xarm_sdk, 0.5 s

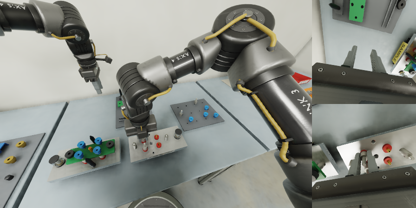R 361 62 934, 0 0 -100, 26 -97 0, 17. L 570 300 1043, 0 0 -100, -96 -29 0, 36. Base. Head 1 43. Camera 133 2 1351, 73 1 -68, 2 -100 0
right.set_servo_cartesian([361.2, 62.0, 934.2, 179.8, 0.1, 15.0])
right.set_gripper_position(131)
left.set_servo_cartesian([570.0, 300.0, 1043.0, 179.8, 0.0, -73.1])
left.set_gripper_position(276)
base.move(0.0, 0.0, 0.0)
head.move(1.2, 43.0)

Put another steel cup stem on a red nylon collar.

right.set_servo_cartesian([361.0, 62.4, 934.9, 179.7, 0.1, 15.0])
right.set_gripper_position(247)
left.set_servo_cartesian([570.1, 299.9, 1043.0, 179.8, 0.0, -73.1])
head.move(1.0, 43.0)
